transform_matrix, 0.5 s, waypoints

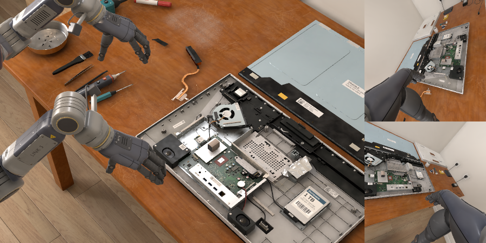R 463 54 248, 0 0 -100, 100 0 0, 96, tips 15 -12 123, 21 106 124, 4 106 125, -13 107 122, -28 104 102. L 390 406 264, 0 0 -100, -100 0 0, 96, tips 15 12 123, 21 -106 124, 4 -106 125, -13 -107 122, -28 -104 102. Camera 660 -754 1363, -7 65 -76, 100 7 -3
right matrix: -0.001 1.000 -0.001 0.463 1.000 0.001 -0.002 0.054 -0.002 -0.001 -1.000 0.248; gripper: 0.096; thumb: 0.015 -0.012 0.123; index: 0.021 0.106 0.124; middle: 0.004 0.106 0.125; ring: -0.013 0.107 0.122; little: -0.028 0.104 0.102
left matrix: 0.001 -1.000 -0.001 0.390 -1.000 -0.001 -0.001 0.406 0.001 0.001 -1.000 0.264; gripper: 0.096; thumb: 0.015 0.012 0.123; index: 0.021 -0.106 0.124; middle: 0.004 -0.106 0.125; ring: -0.013 -0.107 0.122; little: -0.028 -0.104 0.102

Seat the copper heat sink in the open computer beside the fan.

right matrix: -0.001 1.000 -0.001 0.463 1.000 0.001 -0.002 0.053 -0.002 -0.001 -1.000 0.249
left gripper: 0.075; index: 0.016 -0.106 0.124; middle: 0.006 -0.045 0.087; ring: -0.010 -0.041 0.089; little: -0.022 -0.050 0.098
